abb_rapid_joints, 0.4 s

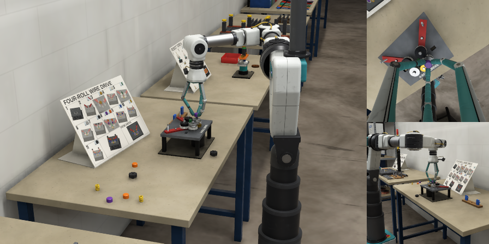R joints 87 93 -88 119 -91 88 16, 347 -409 146, 0 0 -100, -99 -17 0, 17, tips 0 -13 199, 13 8 200, -14 8 199. Torso joints 366. Base. Camera 187 1787 927, 9 -93 -35, -100 -10 -1
MoveAbsJ [86.8,93.0,-87.6,118.8,-91.4,87.8,16.2], vmax, fine, tool0;
g_MoveTo 17.0;
Set_thumb [0.0,-13.5,199.1];
Set_index [12.9,8.2,199.5];
Set_middle [-13.7,8.2,199.0];
Set_torso [366.4];
Set_base [0.0,0.0,0.0];

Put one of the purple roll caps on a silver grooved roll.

MoveAbsJ [86.0,92.9,-88.2,118.8,-92.1,86.5,16.4], vmax, fine, tool0;
g_MoveTo 2.0;
Set_thumb [0.0,-7.1,197.0];
Set_index [1.9,2.0,195.5];
Set_middle [-3.5,2.9,195.1];
Set_base [0.0,0.1,0.0];
